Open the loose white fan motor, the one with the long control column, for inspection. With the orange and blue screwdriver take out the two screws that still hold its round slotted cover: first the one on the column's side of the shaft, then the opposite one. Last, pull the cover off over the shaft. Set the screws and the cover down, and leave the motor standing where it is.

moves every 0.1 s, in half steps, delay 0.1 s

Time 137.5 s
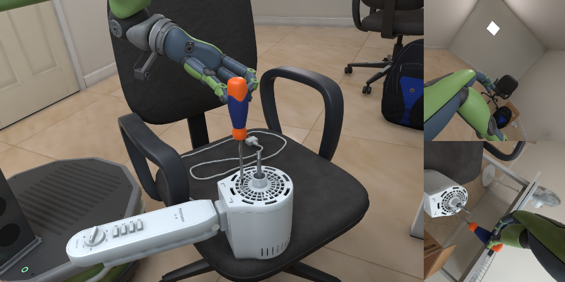C531 R502551375533519408589527537021t526549644i523588645m506583646e479442386 L428491570596527490487512402118t515527641i523390644m506390644e346395569

R510508516501560498500e515528514
R505508509e509524509
R501508503
R499506502500504500500
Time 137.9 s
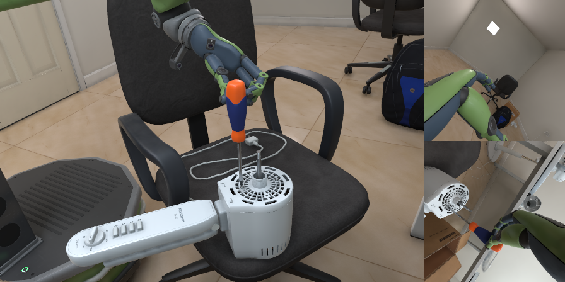C531 R502552378496519402596527501021t527549644i523588645m506583646e482447389 L428491570596527490487512402118t515527641i523390644m506390644e346395570

R497506501
hold
hold
hold
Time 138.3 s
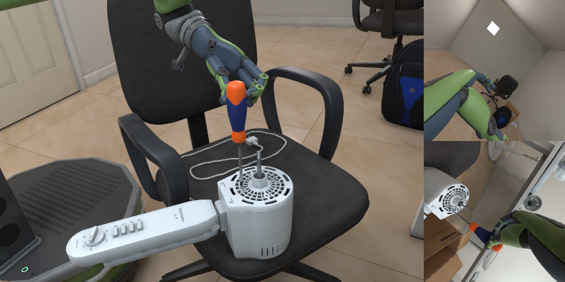C531 R502552378495519402596527500021t526549644i523588645m506583646e482448389 L427491570596527490487512402118t515527641i523390644m506390644e346395570

R498498499
R498494499
R499492497
R500494496
R499498497
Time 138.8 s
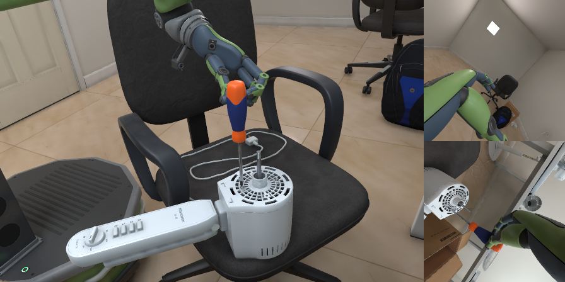C531 R502552378495519402596527500021t527549644i523588645m506583646e482448389 L428491570596527490487512402118t515527641i523390644m506390644e346395570

R498502499
R497506501
R496506500500498500500
R495508502500496500500
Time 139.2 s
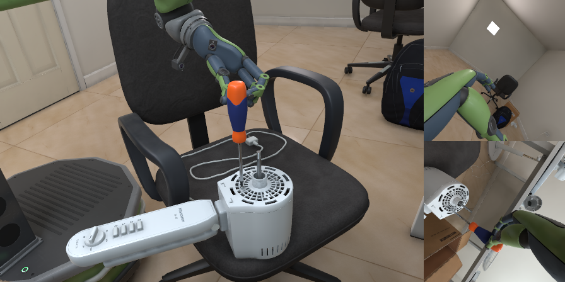C531 R502552378495519402596527500021t526549644i523588645m506583646e482448389 L428491570596527490487512402118t515527641i523390644m506390644e346395570

R493508501502492501500
R490510502502486501500
R487512498501480503500e495508493
R486514497501472503500
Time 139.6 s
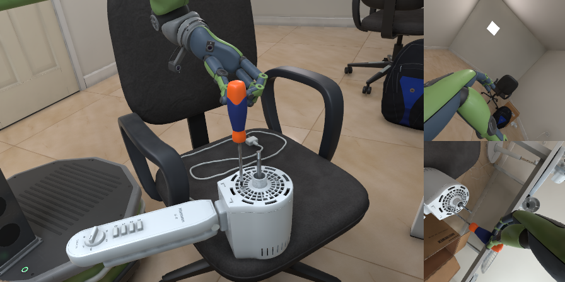C531 R502553378500519402596527505021t525549645i523587645m505583646e483448390 L427491570596527490487512402118t515527641i523390644m506390644e346395570

R483516494501462503500
R479516488501448503500
R477514482502434505500e485492481
R477514475502424505500
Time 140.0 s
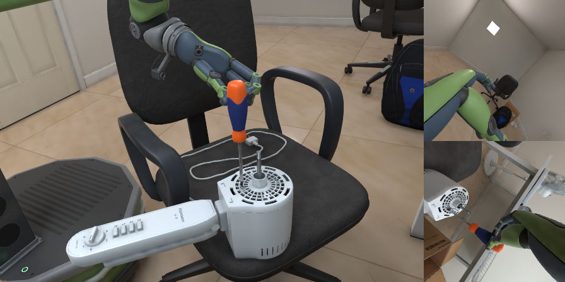C531 R501553377521517404593526525021t524549645i522587645m505583646e482448388 L427492570596527490487512402118t515527641i523390644m506390644e346395569

R477512473501420507500
R480512472501418507500
R483512472499416506500e480494477
R486512469499416506500
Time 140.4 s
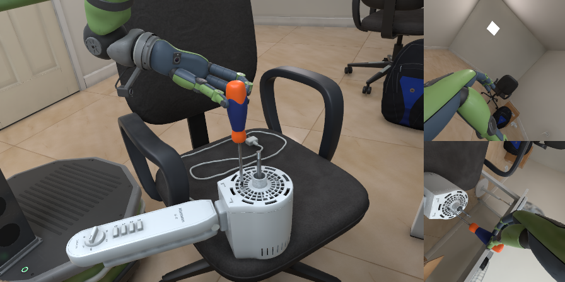C531 R501553374558517421575525561021t524549645i522587645m505583647e479446385 L427491570596527490487512402118t515527641i523390644m506390644e346395569

R489512468499416506500
R493512468498416508500
R497512470496416507500
R502512470496416507500
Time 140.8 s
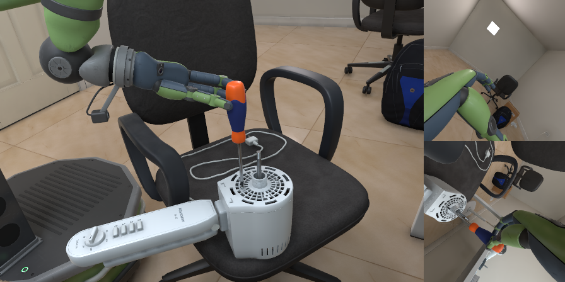C531 R502553371587517453542526587021t524549644i522587645m505583647e476446382 L427491570596527490487512402118t515527641i523390644m506390644e346395570

R503514470496416507500
R507514472496416505500
R510514474496416505500
R516514477496416505500e494546490
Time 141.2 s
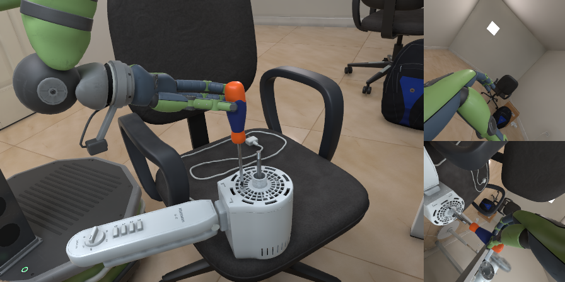C531 R504553369598517490506526596021t524549644i521588645m505583647e475449381 L427491570596527490487512402118t515527641i523390644m506390644e346395570

R519514480496420505500e488542483
R511514486494440504500e487530485
hold
R499514497
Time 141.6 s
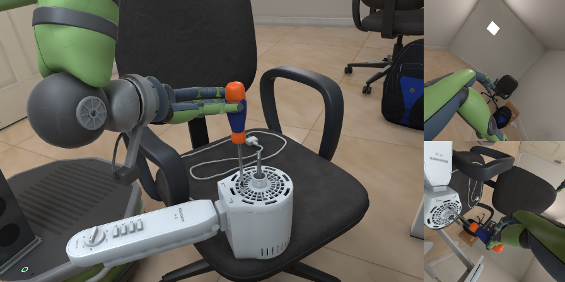C531 R507553368593517533463526589021t524549644i521587645m504583647e473455378 L427491570596527490487512402118t515527641i523390644m506390644e346395569

hold
hold
hold
R499510502495502502500
R497504505495506502500
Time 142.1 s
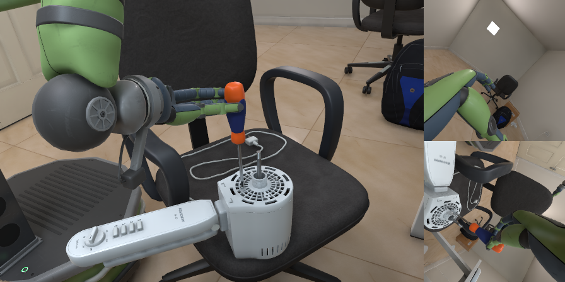C531 R507553368592518536460526588021t524549644i521587645m504583647e473456378 L427491570596527490487512402118t515527641i523390644m506390644e346395569

R498500508495510502500
R497496510496512500500
R498488508496510500500
R497484505496512498500
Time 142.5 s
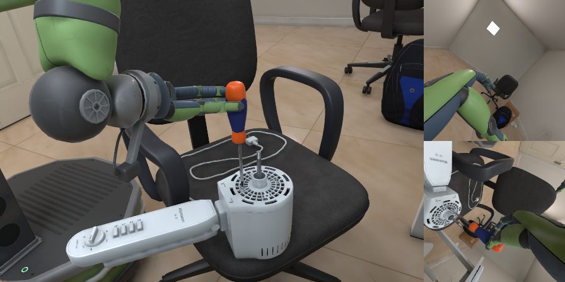C531 R507553369593519530465526590021t526549644i522588645m505583647e474453378 L428491570596527490487512402118t515527641i523390644m506390644e346395569

R491482509496530498500
R486484515498556499500
R480490523500584500500
R479494530500604500500
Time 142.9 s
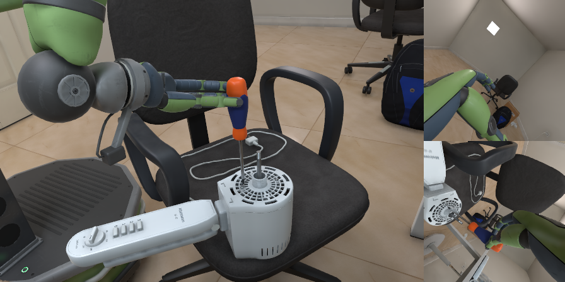C531 R507550369598519511484528595021t527549644i523588645m506583647e474447379 L428491569596527490487512402118t515527641i523390644m506390644e346395569

R482498533500610500500
R484500537500612500500
R487500536501608503500
R492500534501604503500
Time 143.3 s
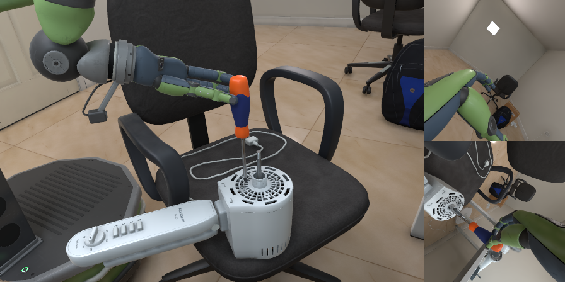C531 R504550371587518454540527587021t527549644i523588645m506583647e474440380 L427491570596527490487512402118t515527641i523390644m506390644e346395569

R496498531501600503500
R503498530500598500500e525518526
R506498529500596500500e525520526
R511500528500596500500e525526526
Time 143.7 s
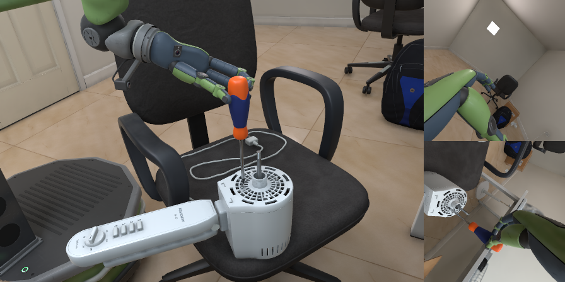C531 R502550374550519416580528554021t527549644i523588645m506583647e477441384 L428491570596527490487512402118t515527641i523390644m506390644e346395569

R514502527500596500500e525532526
R515506523500586500500e523534522
R510508516501560498500
R505508509
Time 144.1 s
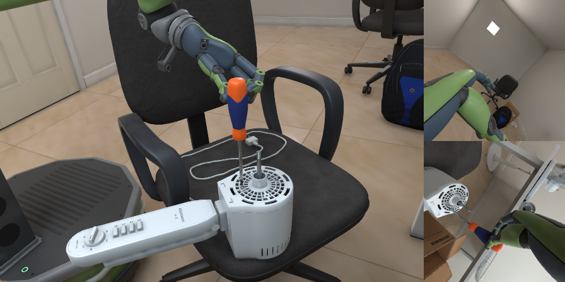C531 R502551377509519402595528514021t527549644i523588645m506583647e481445388 L428491570596527490487512402118t515527641i523390644m506390644e346395570

R500508504
R499506502500504500500
hold
R498502499
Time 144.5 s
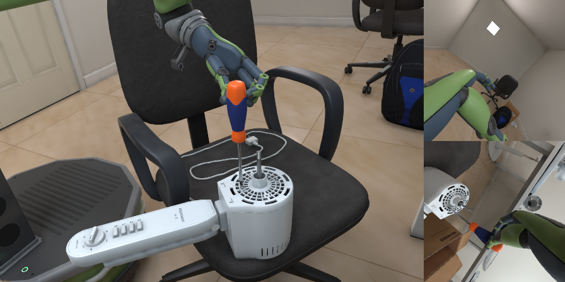C531 R502552378495519402596528500021t527549644i523588645m506583647e482448389 L427491570596527490487512402118t515527641i523390644m506390644e346395570

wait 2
R496498498
R496494498
R499494497
hold
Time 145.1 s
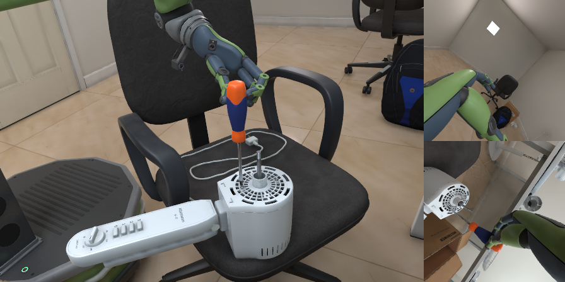C531 R502552378495519402596528500021t526549644i523588645m506583646e482448389 L428491570596527490487512402118t515527641i523390644m506390644e346395570

R499500497
R498504499
R496506500
R495506502500498500500
